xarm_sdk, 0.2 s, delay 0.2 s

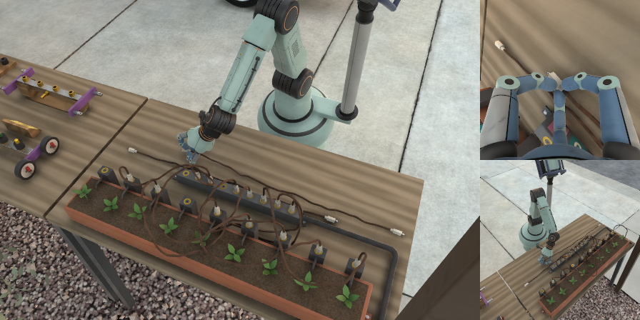R 372 -230 883, 0 -57 -82, -2 82 -57, 10, tips 0 -14 131, 11 5 132, -11 6 132. Base. Camera 1097 352 1908, -57 -30 -77, -43 90 -3
arm.set_servo_cartesian([372.0, -229.6, 882.6, -145.0, -0.6, -178.7])
arm.set_gripper_position(58)
arm.move_thumb(0.0, -13.9, 130.7)
arm.move_index(10.7, 5.4, 132.3)
arm.move_middle(-11.4, 5.8, 132.3)
base.move(0.0, 0.0, 0.0)

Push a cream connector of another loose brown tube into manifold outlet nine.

arm.set_servo_cartesian([372.0, -229.5, 885.3, -145.0, -0.7, -178.8])
arm.set_gripper_position(0)
arm.move_thumb(0.0, -9.9, 128.7)
arm.move_index(1.7, 1.4, 126.4)
arm.move_middle(-2.3, 0.9, 126.6)
